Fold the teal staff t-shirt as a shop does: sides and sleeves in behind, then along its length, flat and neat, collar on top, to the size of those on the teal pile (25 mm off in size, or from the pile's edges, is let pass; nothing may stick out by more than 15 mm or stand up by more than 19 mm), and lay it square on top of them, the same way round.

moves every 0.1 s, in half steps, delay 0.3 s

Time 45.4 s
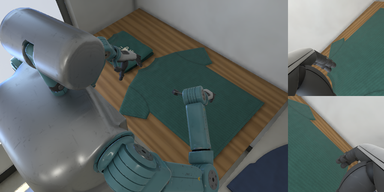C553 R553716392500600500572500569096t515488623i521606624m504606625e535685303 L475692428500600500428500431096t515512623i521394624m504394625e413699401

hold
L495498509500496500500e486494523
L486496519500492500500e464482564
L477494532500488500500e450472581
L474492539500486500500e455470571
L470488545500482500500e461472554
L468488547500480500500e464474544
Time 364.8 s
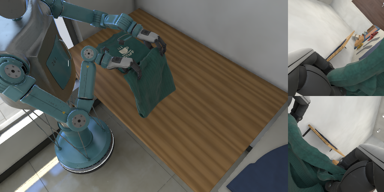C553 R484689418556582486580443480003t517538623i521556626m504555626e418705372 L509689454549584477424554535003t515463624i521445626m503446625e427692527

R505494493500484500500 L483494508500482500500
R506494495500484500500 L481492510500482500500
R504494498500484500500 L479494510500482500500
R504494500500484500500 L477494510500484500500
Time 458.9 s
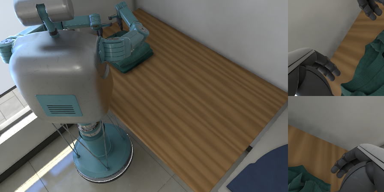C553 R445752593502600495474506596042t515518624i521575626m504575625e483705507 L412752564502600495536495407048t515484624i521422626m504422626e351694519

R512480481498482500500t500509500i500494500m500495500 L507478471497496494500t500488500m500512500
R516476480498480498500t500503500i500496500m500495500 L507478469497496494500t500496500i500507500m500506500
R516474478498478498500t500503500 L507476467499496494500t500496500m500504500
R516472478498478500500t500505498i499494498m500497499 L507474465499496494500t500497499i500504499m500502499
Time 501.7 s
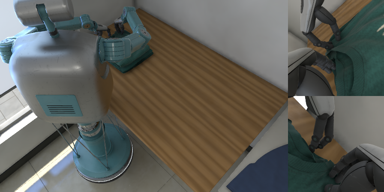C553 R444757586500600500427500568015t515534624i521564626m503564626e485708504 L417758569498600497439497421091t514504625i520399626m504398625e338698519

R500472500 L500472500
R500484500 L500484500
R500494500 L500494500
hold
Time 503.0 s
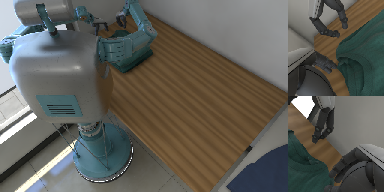C553 R455739579504600496424505564016t515532624i521562626m504563625e497701501 L413742566498600493443493418095t515508624i521398626m504398625e332690521

R568438451493490493500 L476452478490492499500e474470503
R568438451491488493500 L474452480490492499500
R564438452491490495500 L476452480492492501500
R562442454493490495500 L478456480492492501500
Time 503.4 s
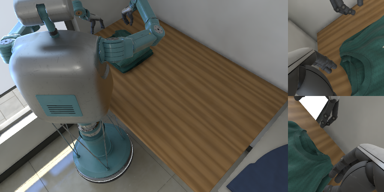C553 R467728570508599493420510559016t515532624i521562626m504563625e507696496 L409734562498599487447488416095t515508624i521398626m504398625e327685522

R556448458493490495500 L480458482492492501500
R551454463493492495500 L481464486492494501500
R543458468493494495500 L485468487492494501500
R536466474496494496500 L487474489
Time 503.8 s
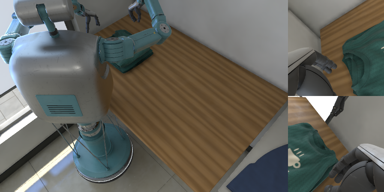C553 R480716560513599490416516552016t515532624i521562626m504563625e514690491 L404724557500598481452483414095t515508624i521398626m504398625e323680522

R523480484 L493484493498498500500
hold
hold
hold
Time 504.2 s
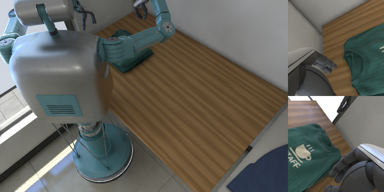C553 R489707553516598487414520548016t515532624i521562626m504563625e516686489 L401717555500597477455480413095t515508624i521398626m504398625e321678522

R491508507500502500500 L502506500500494502500t500495500i500504500m500506500
R483516512500506500500 L506514497502490502500t500490500i500510500m500511500
R479524516502506502500 L508520497502486502500t500489500i500511500m500512500
R475528516502508502500 L510520497502484502500t500490499i500509499m500512500
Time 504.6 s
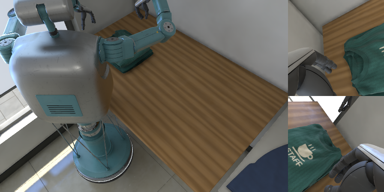C553 R489708553516598487414520548016t515532624i521562626m504563625e516686489 L401717555500597477456480413094t515508624i521398626m504398625e321678522

R472530519502508502500e494510503 L510522497502482502500t500489499i500510499m500512500
R470532521504508502500 L512526497504482502500t500488500i500511500m500512500
R468534523504510504500 L512528497504480502500t500488500i500513500m500512500
R466538523504510504500 L512528495504478504500t500489500i500512500m500512500
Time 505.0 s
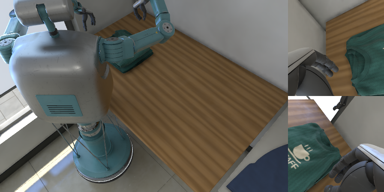C553 R483713557514598487417519553016t515532624i521562626m504563625e515688490 L403722554501598479467480408065t515493624i521413625m504414625e323679522

R464540526504510504500 L514530495504476504500t500490500i500512500m500512500
R462542526504510504500 L516532494506474503500t500491500i500512500m500511500
R460542526504512504500 L514534497506474503500t500491500i500505500m500505500e528508501
R460544526504512504500 L514532497504474504500t500495500i500505500m500504500
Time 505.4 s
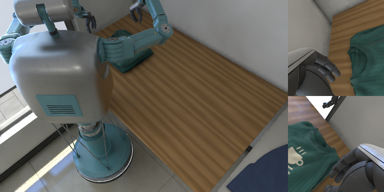C553 R477720561512599489420516558016t515532624i521562626m504563625e512692492 L405727553502598482480482404040t515481624i521426625m504427625e328682523

R461544528504512504500 L516532494504474504500t500497500
R461544528504512504500 L515534492504474502500t500501500i500501500m500501500
R461542528506512503500 L516534494506474501500t500492498i500505498m500503499
R462542526506510501500 L514532495506476503500t500498500i500501500m500501500
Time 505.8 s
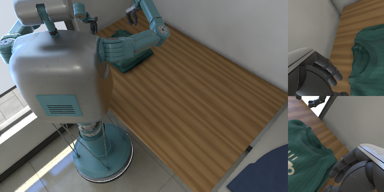C553 R468730568508599491425512566016t515532624i521562626m504563625e508697494 L409735552503599486501486401022t515472624i521435626m504436625e334684523

R464540524504510502500 L514532495504476504500t500494499i500504499m500502499
R464538524504510504500 L514530497504476504500t501488497i499508498m500504499
R466536523504510504500 L514528497504478504500t500501500i500499500m500499500
R468534521504510504500 L512526495504480502500t500504501i500496501
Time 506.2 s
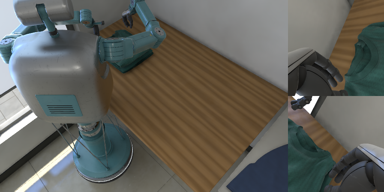C553 R461738572506600493430509571016t515532624i521562626m504563625e503702496 L411741551503599490517490402016t515469624i521438625m504438625e342688522

R472530519504508502500 L510522495504482502500
R473530517504508502500 L510522497502484502500
R477526516502506502500 L510520497502486502500
R481522514502506502500 L508516497502488502500
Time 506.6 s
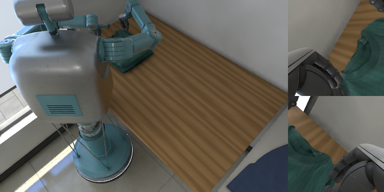C553 R454745577503600495435506576016t515532624i521562626m504563625e498705498 L414746551503600493533493406015t515467624i521438625m504437625e348692520

R489518509 L504516498502492502500
R496518502 L502518500
R500522500 L500522500
R500526500 L500526500e500506498
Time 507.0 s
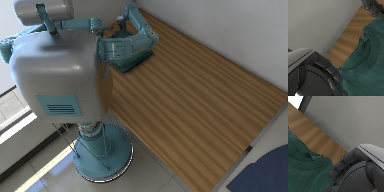C553 R449750580502600497438504579016t515532624i521562626m504563625e494708499 L415750550502600495541495409018t515469624i521437625m504437625e353694519

R500528500 L500528500
R502530500 L500528500
R500528498 L500528500
R500526500 L500528500e501522492
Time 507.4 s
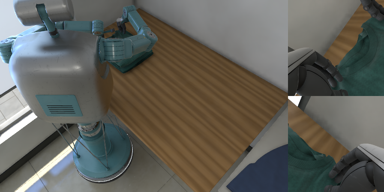C553 R449755581502600497439504579016t515532624i521562626m504563625e493710499 L415755550502600495542495409018t515469624i521437625m504437625e353696518

R500524500 L500524500e499526490
R500520500 L500520500e499524490
R500512500
L500506500
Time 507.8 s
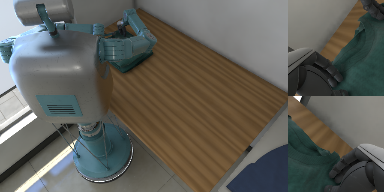C553 R449760581502600497439504579016t515532624i521562626m504563625e492712498 L415761550502600495542495409018t515469624i521437625m504437625e354700517

Rt500499501
Rm500500501
Lt499500501m500500501
Rm499500501 Li500500501
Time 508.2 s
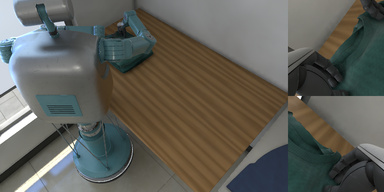C553 R449762581502600498439503579016t515531625i521562625m504562625e492712498 L416762550502600496542495409018t515470624i521437625m504437625e354702516

Lm501499501
Ri500501500
hold
Rm500501501 L498504502
R500504504 L496504502t500501499i501499500
R499506508t500500499m501502500 L494504505
R499504510 L493502507m499499500
R497504510i500502500 L493502509i500498500
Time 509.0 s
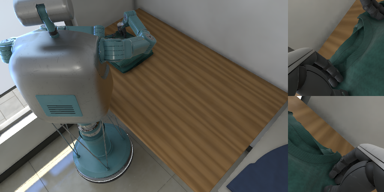C553 R449762581502600498439503579016t515531625i521562625m504562626e491712498 L415762551502600496542495409017t515469625i521438626m505437626e354702516

R497504512t500501500 L491504509
R497504512t499500500 L489504511
R497504514t500505499i500498500m500499500 L489504511t500499500
R496504517t501512497i500494499m500497499 L489504511
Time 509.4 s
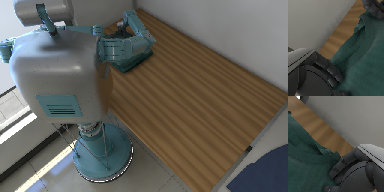C553 R449762583502600497439503579016t515530624i521561625m504562625e489711500 L414762552502600495542495409019t515471624i522438625m504437625e353702516

R496504517t501516495i500492498m500496499 L489504511t500498500i499497500
R496504517t501512496 L487502511
R495502515t500504499i500499500 L487502511i499496501
R497502514t500497501i500503501m500502501 L489504511t500498500i500497501m500498500
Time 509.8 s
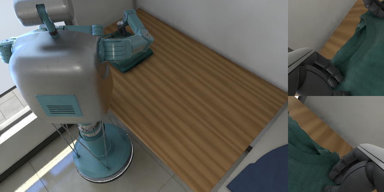C553 R448762585502600497438504579007t516535623i521556624m505558624e487710502 L413762553502600495542495409019t515471624i521438625m504437625e351702517

R497502514t500495502i500504502m500503502 L491504509
R497502512i500505502 L491502509t500497500
R497502510t499496502 L491502509m500499501
hold
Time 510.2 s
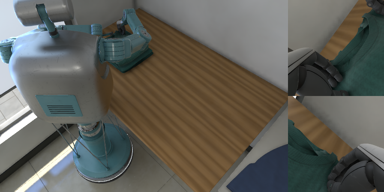C553 R447763587502600497439504579000t516540622i521553623m505556623e484709504 L411763555502600495542495409019t515471625i521436625m504437625e350701517

Lt499498499
hold
Rt499499500 Li501499501
hold
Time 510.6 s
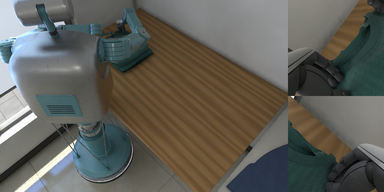C553 R447762589502600497439504579005t516536624i521555624m505557624e483709505 L410762555502600495542495409018t515469624i521436625m504436626e349701517

hold
hold
Lm501500500
hold
Rt499498500 Lt500499500
Li499498500
Lm499500500
Rt499499501 Lt499500500
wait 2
Li500497501
Lt500499500
hold
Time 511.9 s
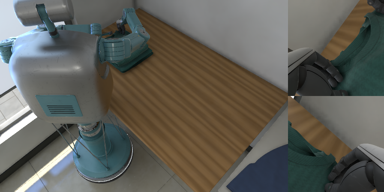C553 R447762589502600497439504579006t516535624i521555624m505557624e483709505 L410762556502600495542495409018t515470624i521437625m504437625e349701517

hold
hold
Li501498500m500499500
Lt501500500
hold
hold
Lm500499501
hold
Lt499500500
hold
Li499497501
hold
hold
Li500498501m500499500
hold
Lt500499500
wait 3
R499502506 L496502504
R497502508 Li501499500
R495502511 L495502507
R495502511 L495500507t500499499
R495500511 L495500507i500498500
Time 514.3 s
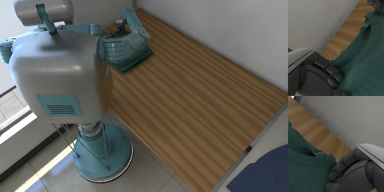C553 R447762589502600497439504579007t516535624i521556624m505557624e482708505 L410762556502600495542495409018t515470625i521437626m504437625e349701517

R495502509i500503501 L494500505t499499499
R497502506
hold
hold
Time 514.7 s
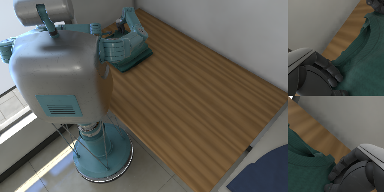C553 R446762591502600497439504579008t516534625i521556624m505557624e480707507 L410762556502600495542495409018t515470624i522437625m504437625e349701517

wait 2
Li499498500
R500500502 L498500502t500504500i499494500m500495500
R500492502t499498500i500505502m499505502 L498492502t500511501i499488500m500489500
R500482504t499492500i500511502m499511502 L498482502t500517501i500483500m500483500
R498472504t499489500i500514501m500514501 L500474502t500516500i500484500m500484500
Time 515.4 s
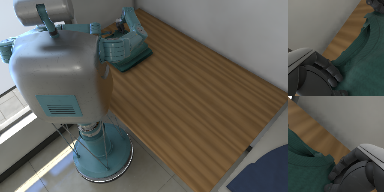C553 R445762591502600497439504579009t516533625i521557624m505557624e480707507 L409762557502600495542495409018t515469624i521436625m504436625e349701517

R498466504t499489500i500512500m500512500 L500468502t500509500i501495500m500492500
R498464502t500493500 L498464502t500500499i500503500m500501500
R498464500t500497500m500502500 L498464502t500497500m500505500
R498468500 L498468500t500496500e497478508
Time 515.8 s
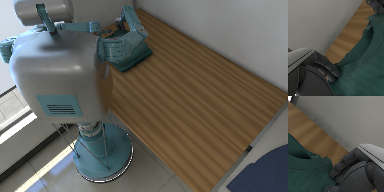C553 R445757592502600497439504579031t515524625i521569626m504570626e481706507 L409757557502600495542495409053t515486624i521418625m504419625e348699518

R502472500 L500472500i500501500
R511476493498498500500 L498478500498506498500
R520476482498494498500 L498480498498512498500
R528472473498492498500e539488488 L496478496498518498500
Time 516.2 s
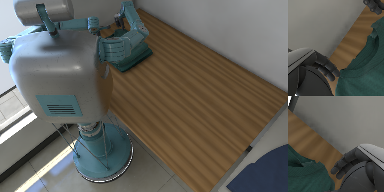C553 R445751592502600497439503579037t515521625i521573626m504572625e482704508 L409751557502600496542495409045t515483624i521423625m504423625e347695520

R535468468496490498500 L496474496496520498500
R541462466496490496500 L496472496496522496500
R543458464496490496500 L494470497496526496500
R544454460496488496500 L492466497494528497500
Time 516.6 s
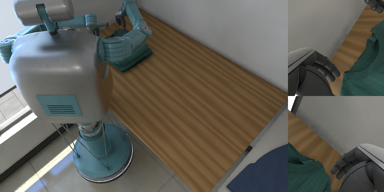C553 R450745588503600496436505576037t515521625i521573626m504572625e489701505 L408746557503600494533493406045t515483624i521423625m504423625e342692521

R548452457494486497500 L492464497494528497500
R552450455494486497500 L493462495494530497500
R554450453494486497500 L493462495494532497500
R552448453494486497500 L494460497494532497500
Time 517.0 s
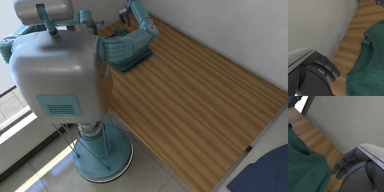C553 R459736580507600494430509570037t515521625i521573626m504572625e499698501 L407739556503599489515489402044t515483624i521423625m504423625e336689522

R552450453494486497500 L494460497494530497500
R552450455494486497500 L492462497494530497500
R552452457494488497500 L493464495494530497500e472478501
R548454459496488496500 L493466495496528496500
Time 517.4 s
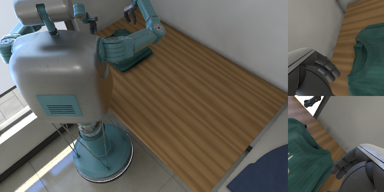C553 R470726570510599491423513563037t515521625i521573626m504572625e507694496 L405731555503599485493485401044t515483624i521423625m504423625e329685522

R544456460496488496500 L494468497496526496500
R541460464496490496500 L494470497496524496500
R535464466494490497500 L494472497496522498500
R531470471496492498500 L496476498496518498500
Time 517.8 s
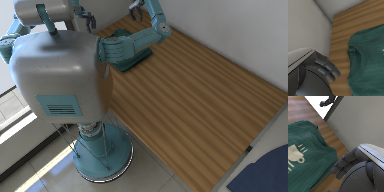C553 R480716561513598489418517555037t515521625i521573626m504572625e513689492 L404724554502598481472482406044t515483624i521423625m504423625e324681522

R526474477496494498500 L498482498496516498500
R517486486498496498500 L498488498
hold
hold
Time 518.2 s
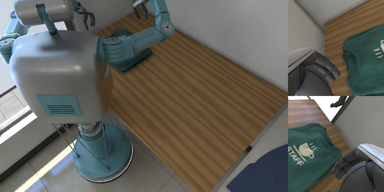C553 R488708554516598487415520548037t515521625i521573626m504572625e516686489 L403718553500597477457479412044t515483624i521423625m504423625e322680522

hold
R498510500500500502500 L511508493502500498500t500498500i500501500m500501500
R496518498502500504500 L523514484504498498500t501491499i500506500m500503500
R494526497503500506500 L532520477504496498500t500497500i500502500m500501500
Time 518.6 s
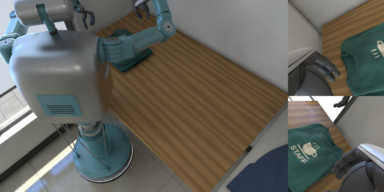C553 R489708553517598487415521548037t515521625i521573626m504572625e516686489 L402717553500597477456479413044t515483624i521423625m504423625e322679522

R494528497505502506500 L536522474506496497500t500501500
R491534495505502506500 L539526470506496497500i500498500
R489536495505500506500e512512477 L543528468508496497500
R489540495505500508500 L547528465508496497500
